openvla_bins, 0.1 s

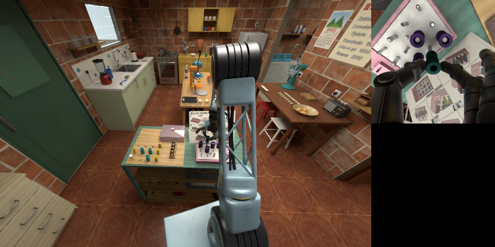R 181 107 992, -6 71 70, -68 -54 49, 24, tips 0 -25 176, 30 95 176, 0 23 177, -30 103 174. Base. Head -15 41. Camera 1765, 0 -76 -65

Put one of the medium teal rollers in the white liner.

128 131 130 127 129 127 15 128 128 128 128 128 128 128 128 128 128 128 128 128 128 128 128 128
